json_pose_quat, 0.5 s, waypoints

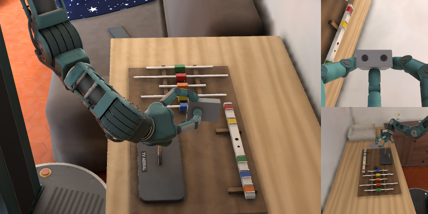R 544 -142 182, 67 71 -20, 35 -7 93, 31, tips 0 -35 151, 30 17 152, 2 -1 148. Camera 596 -924 916, -13 72 -68, 98 20 2
{"arm": {"position": [0.544, -0.142, 0.182], "rotation": [0.141, 0.393, 0.668, 0.616], "gripper": 0.031, "thumb": [0.000, -0.035, 0.151], "index": [0.030, 0.017, 0.152], "middle": [0.002, -0.001, 0.148]}}

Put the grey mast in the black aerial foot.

{"arm": {"position": [0.534, -0.148, 0.195], "rotation": [0.112, 0.539, 0.543, 0.634], "gripper": 0.016, "thumb": [0.001, -0.012, 0.143], "index": [0.006, -0.006, 0.137], "middle": [0.003, -0.002, 0.148]}}
